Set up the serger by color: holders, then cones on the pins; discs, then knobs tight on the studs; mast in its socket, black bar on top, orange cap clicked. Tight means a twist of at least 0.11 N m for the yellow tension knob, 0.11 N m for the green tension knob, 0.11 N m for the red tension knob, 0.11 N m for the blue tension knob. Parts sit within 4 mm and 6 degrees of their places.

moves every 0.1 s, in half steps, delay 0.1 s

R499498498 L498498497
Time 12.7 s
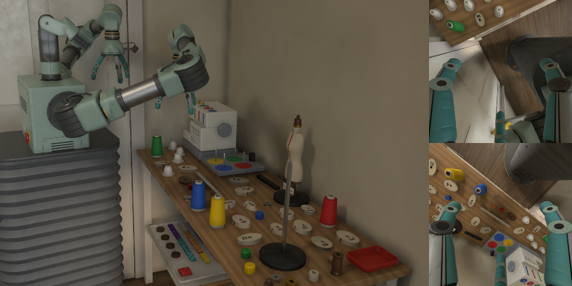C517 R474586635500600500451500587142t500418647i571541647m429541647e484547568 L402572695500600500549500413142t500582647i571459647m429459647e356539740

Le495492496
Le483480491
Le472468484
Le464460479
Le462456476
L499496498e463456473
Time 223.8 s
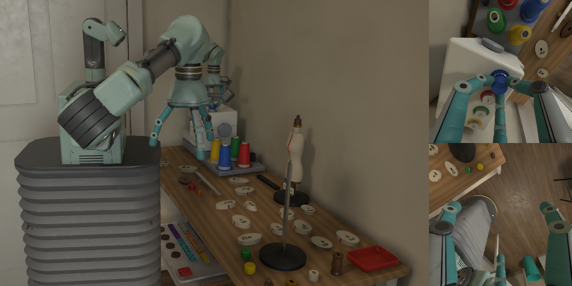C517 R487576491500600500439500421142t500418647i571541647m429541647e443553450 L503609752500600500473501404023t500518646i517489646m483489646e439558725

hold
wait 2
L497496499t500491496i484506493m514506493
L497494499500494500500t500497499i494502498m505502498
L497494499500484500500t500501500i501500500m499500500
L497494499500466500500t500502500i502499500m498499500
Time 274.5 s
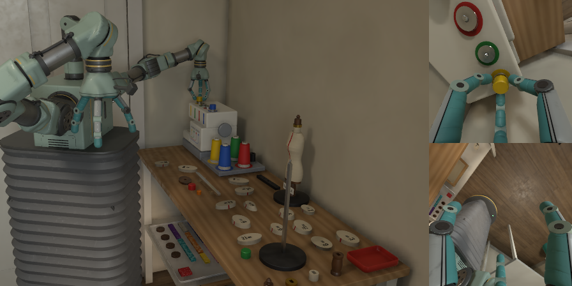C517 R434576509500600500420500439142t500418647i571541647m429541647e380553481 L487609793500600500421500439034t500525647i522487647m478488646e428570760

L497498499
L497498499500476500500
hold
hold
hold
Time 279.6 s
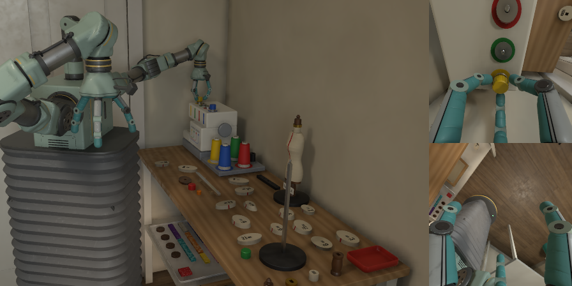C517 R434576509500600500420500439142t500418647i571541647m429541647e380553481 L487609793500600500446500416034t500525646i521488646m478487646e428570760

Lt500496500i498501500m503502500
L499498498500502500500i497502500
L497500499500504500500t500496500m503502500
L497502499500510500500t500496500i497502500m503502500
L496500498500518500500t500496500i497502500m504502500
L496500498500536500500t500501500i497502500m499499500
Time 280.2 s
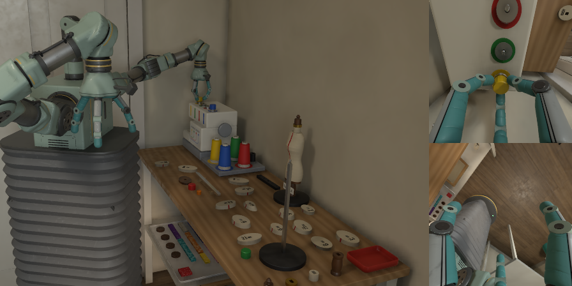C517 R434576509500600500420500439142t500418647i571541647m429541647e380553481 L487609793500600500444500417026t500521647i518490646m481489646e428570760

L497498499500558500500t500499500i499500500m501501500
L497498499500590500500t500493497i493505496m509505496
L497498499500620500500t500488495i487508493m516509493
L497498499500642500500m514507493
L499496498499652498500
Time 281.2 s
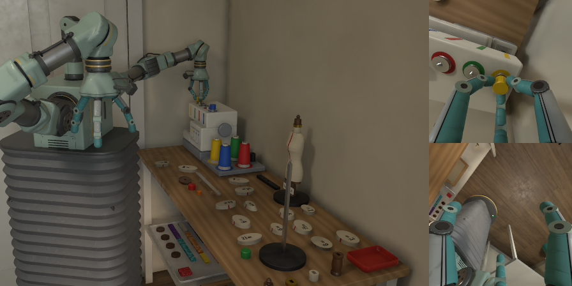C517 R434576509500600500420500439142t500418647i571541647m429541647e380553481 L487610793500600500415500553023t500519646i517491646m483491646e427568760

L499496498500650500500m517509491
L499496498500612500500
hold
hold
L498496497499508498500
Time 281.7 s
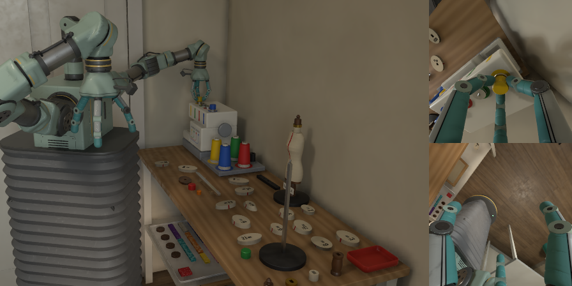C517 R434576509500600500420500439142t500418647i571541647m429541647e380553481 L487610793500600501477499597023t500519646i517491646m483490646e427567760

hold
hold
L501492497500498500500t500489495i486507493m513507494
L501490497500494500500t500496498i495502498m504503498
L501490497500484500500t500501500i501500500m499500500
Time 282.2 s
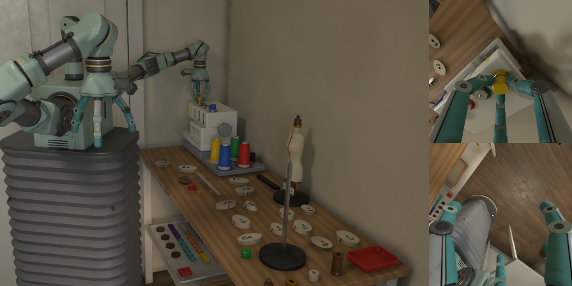C517 R434576510500600500420500439142t500418647i571541647m429541647e380553481 L487610793500600500479500598024t500520646i517491646m483490646e427567759

L500490496500468500500t500502500i501499500m498499500
L498492497500434500500t500503500i502498500m497498500
L496494498500402500500
L495496499500376500500
L495498499500366500500
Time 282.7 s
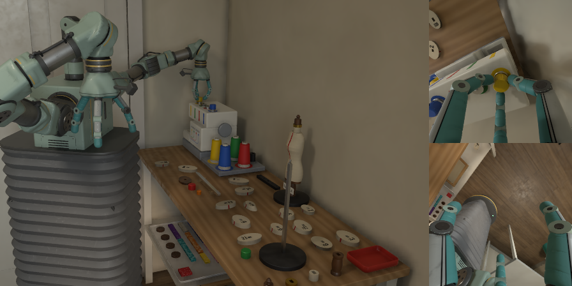C517 R434576509500600500420500439142t500418647i571541647m429541647e380553481 L487609793500600500439500580031t500524647i520489646m480488646e428568759

L497498499500362500500
L497498499500360500500t500501500i501500500
L497496499500360500500i501499500m499500500
L496496498500358500500
L496496498500360500500t500501500i501499500e500500500
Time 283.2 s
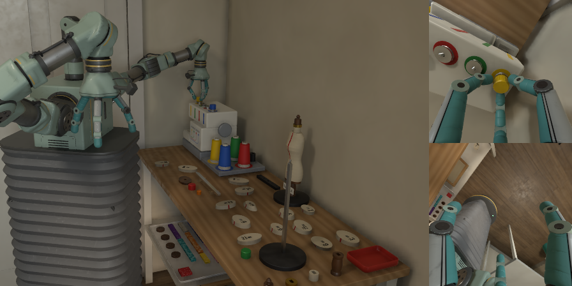C517 R434576509500600500420500439142t500418647i571541647m429541647e380553481 L487609793500600500400500500033t500525647i521488646m479488646e428569760

L496496498500360500500
L497496499500360500500
L499496498500366500500m499499500
L499498498500400500500
hold
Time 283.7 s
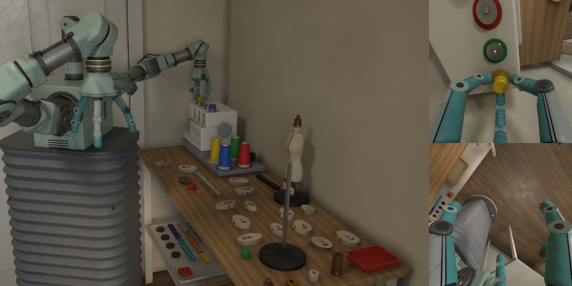C517 R434576509500600500420500439142t500418647i571541647m429541647e380553481 L487609793500600500437500422034t500525647i522488646m478487646e428570760

L497496499500476500500
hold
hold
hold
L496500498500502500500t500496500i497502500m503502500
L496504498500504500500t500495500i496502500
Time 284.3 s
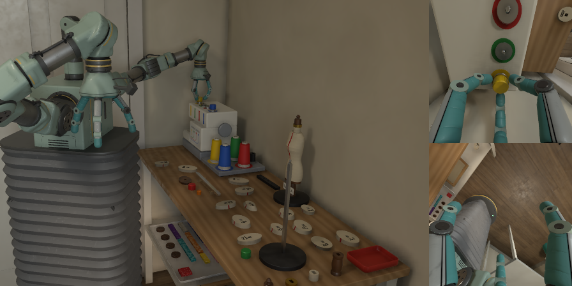C517 R434576509500600500420500439142t500418647i571541647m429541647e380553481 L487609793500600500446500416035t500525647i522488646m478487646e428570760

L496504498500510500500t500495500m504502500
L497502499500518500500t500495500i496502500m504502500
L499500498500536500500t500495500i496502500m499500500
L499498498500558500500t500499500i500501500m501500500
L497498499502590499500t500494497i493504496m508504496
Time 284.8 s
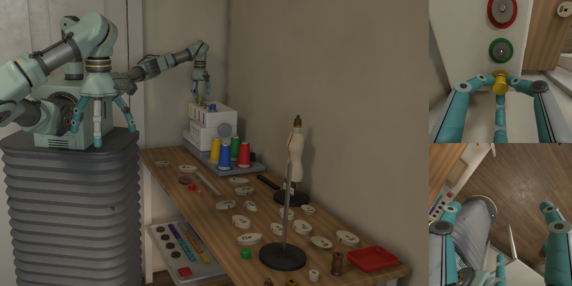C517 R434576509500600500420500439142t500418647i571541647m429541647e380553481 L487610793500600500437500422026t500519647i517489647m480489647e428570760

L497498499502620499500t500489494i487508492m516508492
L497498499500642500500t500487493i485509491m518509491
L497498499500652500500t500486493i484510491m519509491
L497496499500656500500t500486493m519509491
L499496498499656498500i483510491
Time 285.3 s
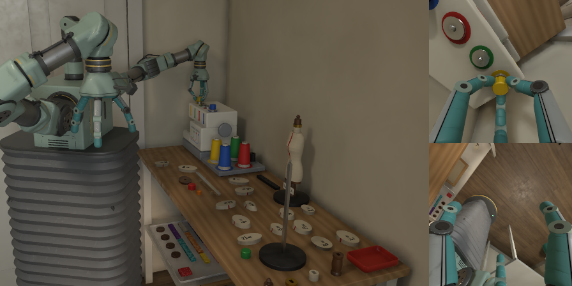C517 R434576509500600500420500439142t500418647i571541647m429541647e380553481 L487610793500600500400500493023t500518646i516491645m482490646e427570760

L499496498499658498500i483509491
L499496498499658498500e499486498
L499496498500658500500
L498496497500650500500
L498496497500610500500
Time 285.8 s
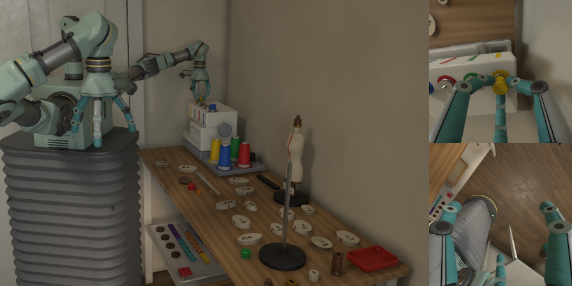C517 R434576509500600500420500439142t500418647i571541647m429541647e380553481 L486610793500600500444500583022t500519646i517491646m482490646e427568760

hold
L498496497500526500500
hold
hold
hold
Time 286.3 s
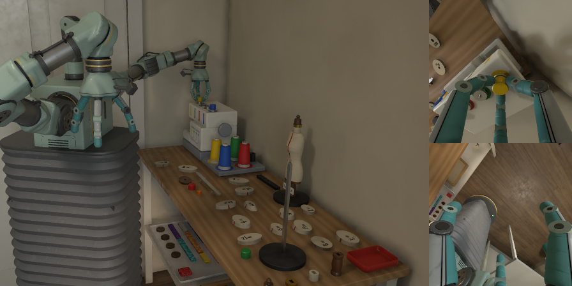C517 R434576509500600500420500439142t500418647i571541647m429541647e380553481 L487610793500600500479500598022t500519646i517491646m482490646e427567760

L500494496t500489495i487507493m514507493
L500490496500494500500t500496498i495502498m505502498
L500490496500484500500t500501500i501500500m499500500
L498490497500468500500t500502500i502499500m498499500
L498492497500436500500t500503500i502498500m497498500
L498494497500404500500
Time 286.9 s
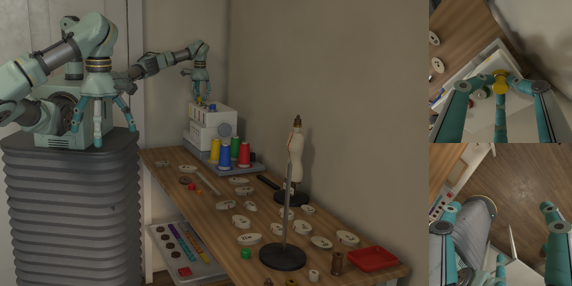C517 R434576510500600500420500439142t500418647i571541647m429541647e380553481 L487609793500600500470500595027t500522647i519490646m481489646e427567760

L496496498500378500500m499500500
L496498498500364500500i501499500
L497498499500360500500
L497496499500360500500
L497496499500360500500t500501500
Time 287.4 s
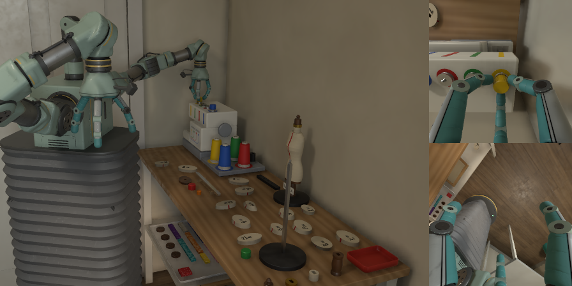C517 R434576509500600500420500439142t500418647i571541647m429541647e380553481 L487609793500600500410500544031t500523646i520489646m479489646e428568760

L497496499500360500500t500502500i501499500m499499500
L497496499500360500500
L497496499500360500500
L496496498500360500500m499499501
L496498498500366500500
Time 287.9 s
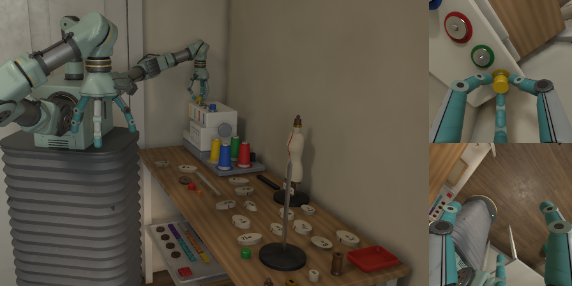C517 R434576509500600500420500439142t500418647i571541647m429541647e380553481 L487609793500600500411500455034t500525646i521488646m478488646e428570760

L497498499500400500500
hold
L497496499
hold
hold
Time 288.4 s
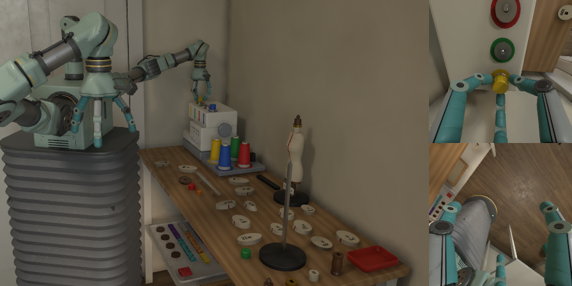C517 R434576509500600500420500439142t500418647i571541647m429541647e380553481 L487609793500600500446500416034t500525646i521488646m477487647e428571760

hold
L497500499500502500500t500496500i497501500m504502500
L499502498500504500500t500495500i496502500m505502500
L497504499500510500500m505502500
L496500498500516500500t500495500i497502500m505503500
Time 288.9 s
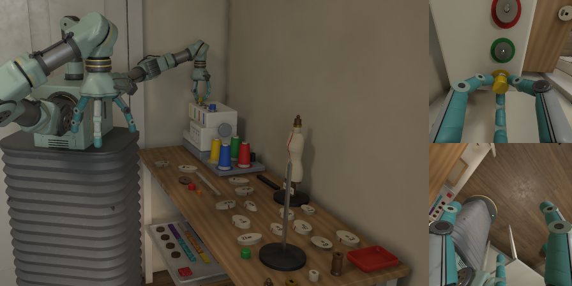C517 R434576509500600500420500439142t500418647i571541647m429541647e380553481 L487610793500600500444500417027t500521647i518489646m481489647e428571760

L496500498500534500500t500501500i496502500m501500499
L497498499500558500500t500497498i496503498m506503497e499492498
L497500499500592500500t500491496i489507494m513507493
L497498499500622500500t500486494i483511490m520511490
L497498499502642499500t500488495i485509492m517509491
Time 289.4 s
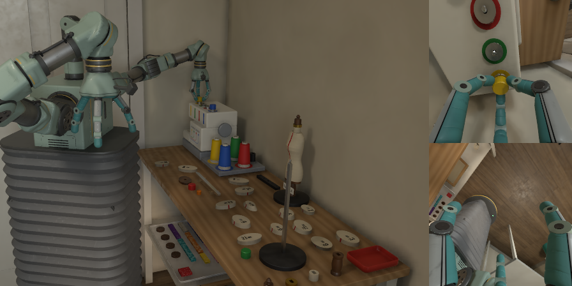C517 R434576509500600500420500439142t500418647i571541647m429541647e380552481 L487610793500600500416500446024t500520646i517490646m482490646e428570760

L499496498500652500500t500490496i488507494m514507494
L499496498499656498500t500489495i486508493m515508492
L499496498500656500500t500488494i484509491m517509491
L499496498499656498500t500486493i482509490m519511489
L499496498500656500500m519510490
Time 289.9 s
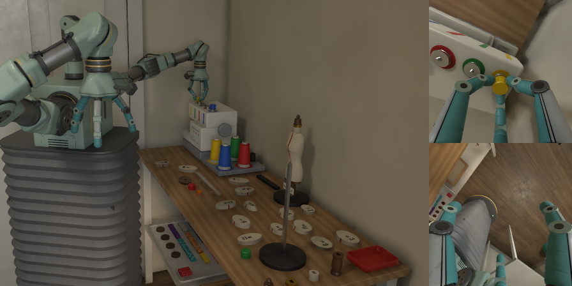C517 R434576509500600500420500439142t500418647i571541647m429541647e380553481 L487610793500600500410500543023t500519646i517491646m482490646e428569760

L498496497499658498500
L498496497499650498500t500486494e499488498
L498496497499612498500
hold
hold
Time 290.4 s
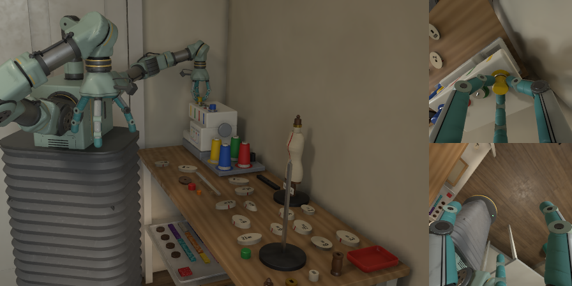C517 R434576510500600500420500439142t500418647i571541647m429541647e380553481 L487610793500600500475500597023t500519646i517491646m483490646e427568760

hold
L498496497500502500500
hold
hold
L498492497500498500500t500489495i486507493m514508493
L498490497500494500500t500496499i495502498m505503498
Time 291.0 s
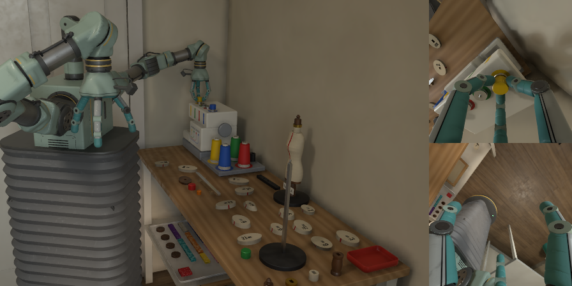C517 R434576510500600500420500439142t500418647i571541647m429541647e380553481 L487610793500600500479500598023t500519646i517491646m483490646e427567760

L498488497500484500500t500501500i501500500m499500500
L498490497500468500500t500502500i502499500m498499500
L498492497502436499500t500503500i502498500m497498500
L496494498502402499500
L496496498500378500500
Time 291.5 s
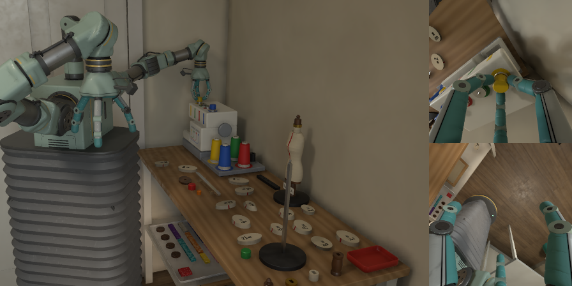C517 R434576509500600500420500439142t500418647i571541647m429541647e380553481 L487609793500600500460500592030t500523647i520489646m480489646e427567760

L497498499500364500500
L497498499500362500500t500500499
L497498499500360500500
L497496499500360500500t500501500i501499500m499500500
L496496498500360500500
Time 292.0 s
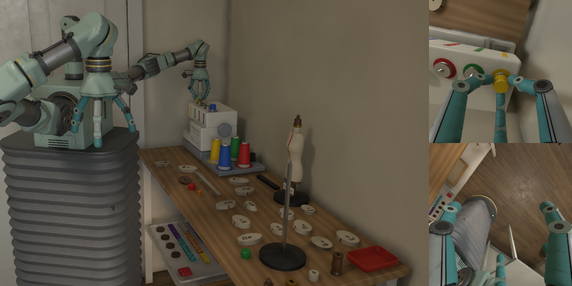C517 R434576509500600500420500439142t500418647i571541647m429541647e380553481 L487609793500600500404500527032t500524646i520489646m479488647e428569760

L497496499500360500500t500501501i501499500
L496496498500360500500t500501500
L497496499500360500500t500501500m500499500
L497496499500366500500
L497498499500400500500
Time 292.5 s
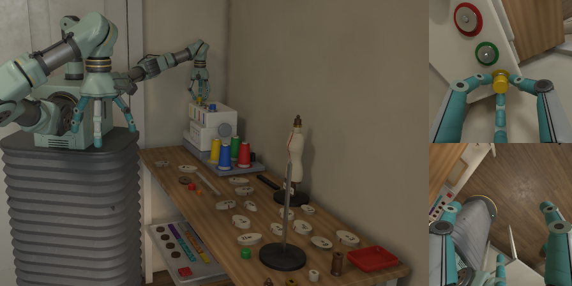C517 R434576509500600500420500439142t500418647i571541647m429541647e380553481 L487609793500600500420500439034t500525646i521488646m478488647e428570760

hold
L496498498500476500500
hold
hold
L497496499
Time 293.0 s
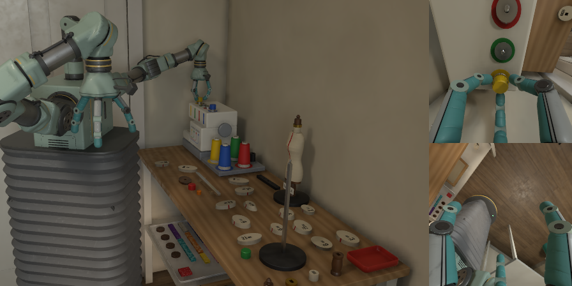C517 R434576509500600500420500439142t500418647i571541647m429541647e380553481 L487609793500600500446500416034t500525646i521488646m478487647e428571760

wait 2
L499500498500502500500t500496500i497502500m504502500
L499502498500504500500t500495500i496502500m504503500
L499502498500510500500m504503500
L497500499500516500500t500495500i496502500m504503500
L496498498500534500500t500495500i496502500m500500499
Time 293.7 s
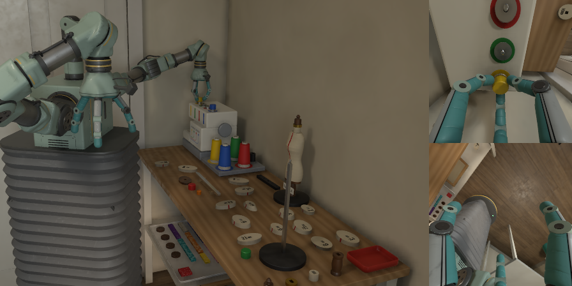C517 R434576509500600500420500439142t500418647i571541647m429541647e380553481 L487610793500600500443500418026t500521647i518489646m481489647e428571760

L496498498500558500500t500499500i500501500m502501499e497492499
L497498499500592500500t500495497i493505496m510505496
L498498501499622498500t500491495i487509493m516509493
L498498501499642498500t500490495i487508493
L497498499499652498500m514507493
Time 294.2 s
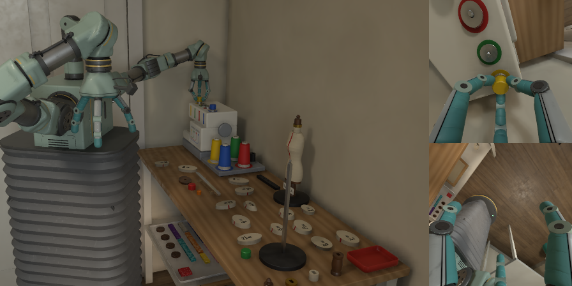C517 R434576509500600500420500439142t500418647i571541647m429541647e380553481 L487610793500600500407500464023t500519646i517491646m482491646e428570760

L497498499502654499500t500489495i486508492m516508492
L499498498502656499500t500487494i484509491m517509491
L499498498500656500500t500486493i482510490m519510490
L499498498500658500500i482509490
L499496498500658500500
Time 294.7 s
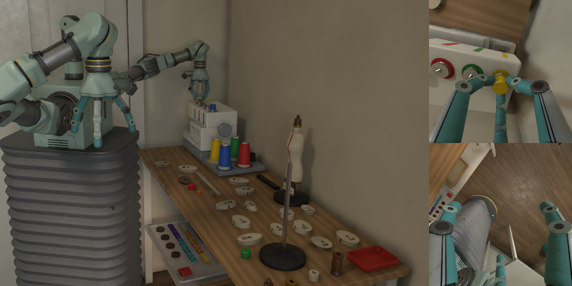C517 R434576509500600500420500439142t500418647i571541647m429541647e380553481 L487610793500600500421500561022t500519646i517491646m483491646e427569760

L499496498500650500500
L499498498500610500500
L499496498500566500500
hold
hold
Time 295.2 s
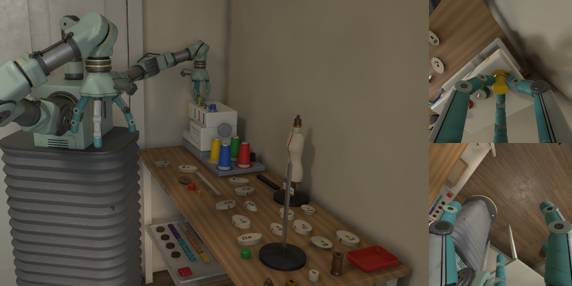C517 R434576509500600500420500439142t500418647i571541647m429541647e380553481 L487610793500600500478500598022t500519646i517491646m483491646e427568760

hold
hold
L499492498500496500500t500489495i485507492m514507493
L499490498500492500500t500496499i495502498m505503498
L499488498500484500500t500501500i501500500m499500500
L499490498500470500500t500502500i501499500m498499500e504486495
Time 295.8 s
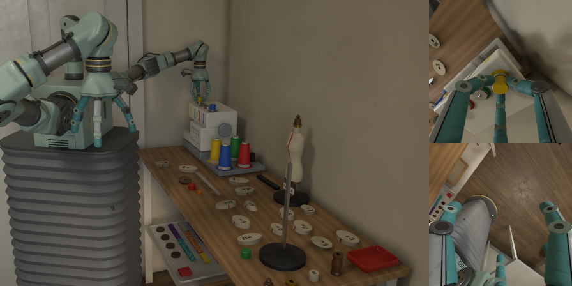C517 R434576509500600500420500439142t500418647i571541647m429541647e380553481 L487610793500600500477500597024t500520646i518491646m483490646e427568760

L498490497500436500500t500503500i502498500m497499500e502492496
L496494498500402500500t500503500m497499500
L496496498500376500500t500502499i501499499
L496498498500366500500
L496498498500362500500i501499500m499499500
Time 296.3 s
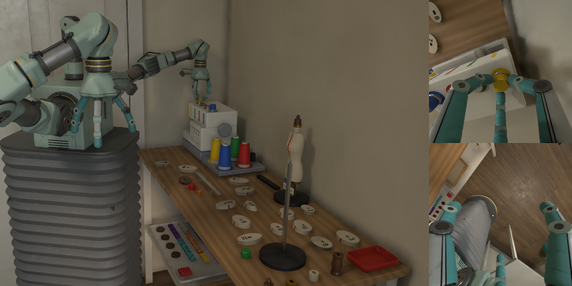C517 R434576509500600500420500439142t500418647i571541647m429541647e380553481 L487609793500600500433500574031t500524646i521489646m480489646e428568759

L497498499500360500500t500501500m499499500
L497498499500360500500t500501501
L496496498500360500500
L496496498500360500500
L496496498500360500500i501499500
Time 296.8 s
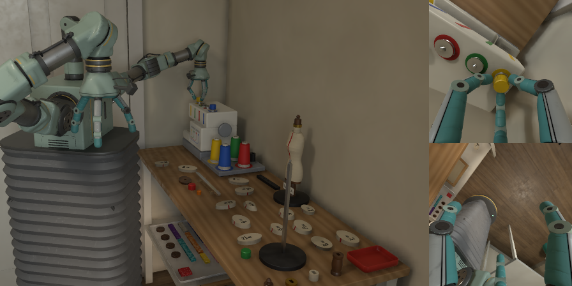C517 R434576509500600500420500439142t500418647i571541647m429541647e380553481 L487609793500600500400500491033t500525647i521488646m478488646e428569760

L497496499500360500500
L497496499500366500500
L497496499500400500500
hold
L497498499500476500500
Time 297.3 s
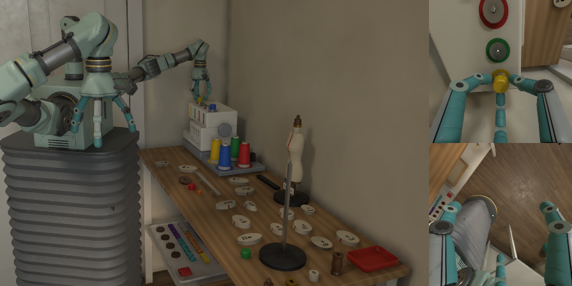C517 R434576509500600500420500439142t500418647i571541647m429541647e380553481 L487609793500600500441500419034t500525647i522487646m478488646e428571760

hold
hold
hold
L498500497500502500500t500496500i497502500m503502500
L498504497500504500500t500495500i496502500m504502500
L496504498500510500500t500495500m504502500
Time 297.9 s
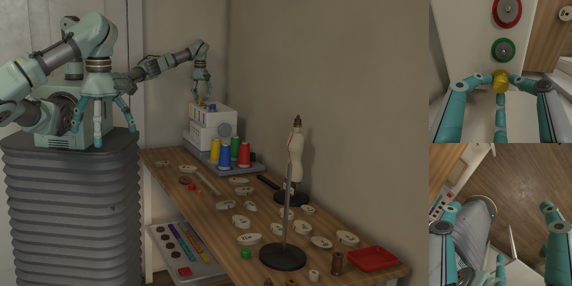C517 R434576509500600500420500439142t500418647i571541647m429541647e380553481 L487609793500600500446500416031t500523647i521488646m480489646e428571760

L497502499500516500500t500495500i496502500m500499500
L497498499500536500500t500500499i496502500
L497498499500558500500t500501500i496502500
L497498499500592500500t500496498i497502498m506503498
L497498499500620500500t500489496i491506495m512507495e499486498
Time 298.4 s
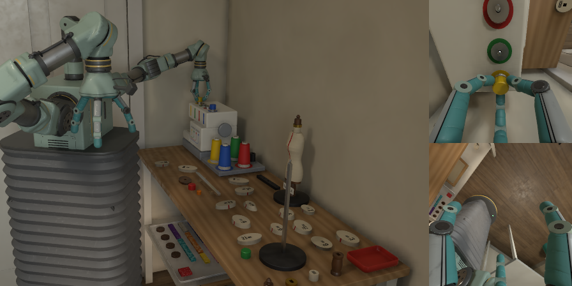C517 R434576509500600500420500439142t500418647i571541647m429541647e380553481 L487610793500600500430500429027t500521647i516489647m480488647e428571760

L497498499500642500500t500489496i492507495
L497496499499652498500t500488496i491508495m512507495
L499496498499656498500t500487495i489509494m513508494
L499496498499656498500t500486493i487510492m515509492
L499498498500656500500t500484493i485511491m516511491
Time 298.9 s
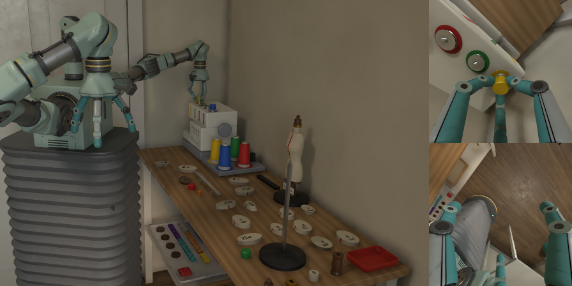C517 R434576509500600500420500439142t500418647i571541647m429541647e380553481 L487610793500600500401500514023t500519647i516490646m482489646e428569760

L499498498502656499500t500483492m517511490
L499496498502658499500t500484493
L498496497499650498500i485511491m516511491
L498496497499612498500
hold
